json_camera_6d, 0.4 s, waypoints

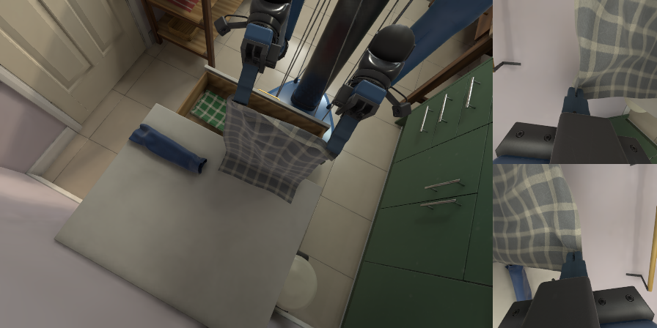R -9 -135 458, -30 95 6, -3 5 -100, 2. L 178 -35 454, -48 88 6, 9 -2 100, 2. Base. Camera 1521, 8 -30 -95
{"right": {"position": [-0.009, -0.135, 0.458], "rotation": [0.954, 0.301, -0.011, -0.029, 0.054, -0.998], "gripper": 0.002}, "left": {"position": [0.178, -0.035, 0.454], "rotation": [-0.875, -0.479, 0.073, 0.093, -0.018, 0.996], "gripper": 0.002}, "base": [0.000, 0.000, 0.000]}

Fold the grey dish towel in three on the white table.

{"right": {"position": [-0.002, -0.146, 0.481], "rotation": [0.954, 0.301, -0.010, -0.027, 0.054, -0.998], "gripper": 0.000}, "left": {"position": [0.184, -0.045, 0.477], "rotation": [-0.875, -0.478, 0.072, 0.096, -0.026, 0.995], "gripper": 0.000}, "base": [0.000, 0.000, 0.000]}
